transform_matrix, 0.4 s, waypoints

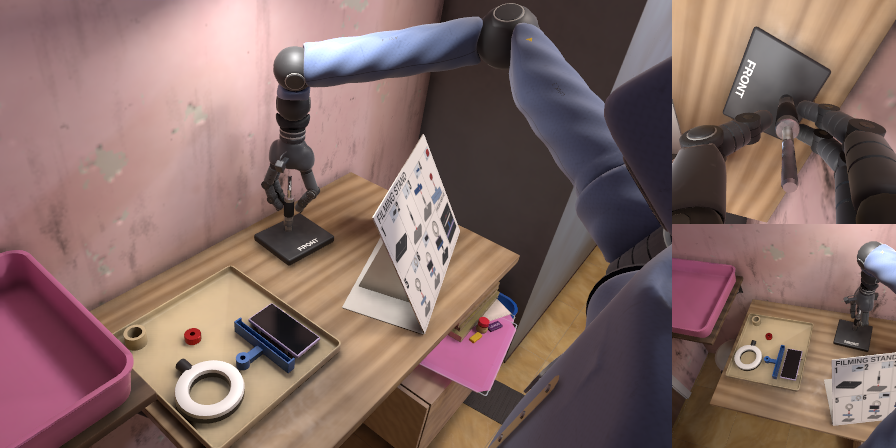R 869 -362 112, 0 0 -100, 95 31 0, 26, tips 0 -25 176, 15 24 178, -15 24 178. Base. Camera 120 462 851, 48 -66 -58, -77 -63 8
matrix: -0.315 0.949 -0.005 0.869 0.949 0.315 0.002 -0.362 0.004 -0.004 -1.000 0.112; gripper: 0.026; thumb: 0.000 -0.025 0.176; index: 0.015 0.024 0.178; middle: -0.015 0.024 0.178
base: 0.000 0.000 0.000

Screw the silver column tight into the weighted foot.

matrix: -0.912 0.411 -0.009 0.871 0.411 0.912 -0.001 -0.363 0.008 -0.004 -1.000 0.112; gripper: 0.028
